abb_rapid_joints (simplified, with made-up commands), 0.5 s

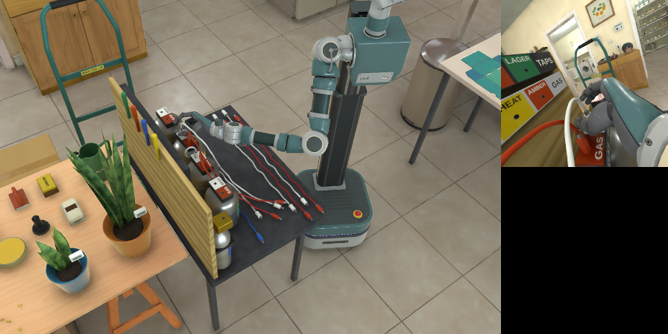R joints 41 5 105 97 76 6 -53, 130 -740 942, 17 -93 -32, -90 -28 33, 36, tips 15 21 124, 24 72 125, 6 72 125, -10 40 66, -21 39 59. Torso joints 736. Base. Camera 1500 -564 2334, -64 5 -77, 7 100 1
MoveAbsJ [40.9,5.4,104.9,96.6,75.6,5.7,-53.1], v10, fine, tool0;
g_MoveTo 36.4;
Set_thumb [14.9,20.8,124.0];
Set_index [23.7,72.1,125.2];
Set_middle [6.1,72.4,125.1];
Set_ring [-10.0,40.2,66.1];
Set_little [-21.5,39.1,59.4];
Set_torso [735.7];
Set_base [0.0,0.0,0.0];

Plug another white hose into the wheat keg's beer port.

MoveAbsJ [46.3,3.7,110.2,101.6,75.3,-1.0,-56.5], v50, fine, tool0;
g_MoveTo 36.6;
Set_thumb [14.7,20.2,123.9];
Set_index [24.4,72.5,124.9];
Set_middle [5.9,72.3,125.1];
Set_ring [-10.1,40.3,66.3];
Set_little [-21.0,39.2,59.1];
